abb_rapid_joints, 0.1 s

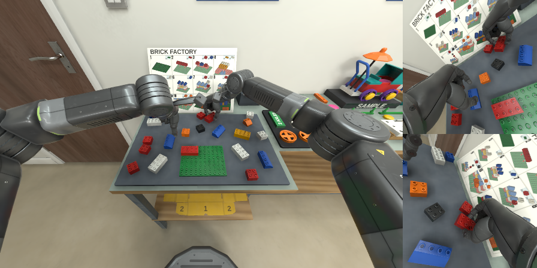R joints 101 19 -86 59 92 -56 -7, 693 -48 37, 0 0 -100, 70 72 0, 16, tips 15 25 124, 15 69 125, 7 44 74, -10 40 66, -21 39 59. L joints 106 33 -85 109 60 -90 80, 552 97 86, -1 0 -100, -99 -11 1, 21, tips 15 -21 125, 16 -72 125, 6 -43 72, -10 -40 64, -22 -39 58. Torso joints 157. Base. Head 0 34. Camera 185 0 435, 70 0 -72, 0 -100 0
T_ROB_R: MoveAbsJ [100.7,19.2,-85.9,59.1,91.6,-56.0,-7.3], vmax, fine, tool0;
T_ROB_R: g_MoveTo 16.3;
T_ROB_R: Set_thumb [15.3,24.9,124.1];
T_ROB_R: Set_index [15.5,68.8,125.2];
T_ROB_R: Set_middle [6.8,43.7,73.7];
T_ROB_R: Set_ring [-10.4,40.2,65.7];
T_ROB_R: Set_little [-21.1,39.0,59.2];
T_ROB_L: MoveAbsJ [106.3,33.3,-84.8,108.7,59.7,-90.2,80.1], vmax, fine, tool0;
T_ROB_L: g_MoveTo 21.1;
T_ROB_L: Set_thumb [15.1,-21.4,124.6];
T_ROB_L: Set_index [15.7,-71.8,125.4];
T_ROB_L: Set_middle [6.1,-43.3,72.5];
T_ROB_L: Set_ring [-9.8,-40.5,64.4];
T_ROB_L: Set_little [-21.6,-39.4,58.1];
Set_torso [157.4];
Set_base [0.0,0.0,0.0];
Set_head [-0.1,34.1];

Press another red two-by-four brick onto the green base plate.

T_ROB_R: MoveAbsJ [102.8,20.8,-86.4,63.6,89.9,-57.1,-1.2], vmax, fine, tool0;
T_ROB_R: g_MoveTo 0.2;
T_ROB_R: Set_thumb [16.2,36.4,121.3];
T_ROB_R: Set_index [17.0,57.9,122.2];
T_ROB_R: Set_middle [6.0,43.6,71.0];
T_ROB_R: Set_ring [-10.4,40.0,63.0];
T_ROB_R: Set_little [-20.1,39.0,56.2];
T_ROB_L: MoveAbsJ [106.1,37.3,-84.9,99.8,60.4,-82.5,67.9], vmax, fine, tool0;
T_ROB_L: g_MoveTo 20.4;
T_ROB_L: Set_thumb [14.7,-22.1,124.2];
T_ROB_L: Set_index [14.5,-71.4,125.6];
T_ROB_L: Set_middle [6.0,-43.7,73.9];
T_ROB_L: Set_ring [-9.9,-40.6,66.1];
T_ROB_L: Set_little [-21.3,-39.5,59.7];
Set_base [0.0,0.1,0.0];
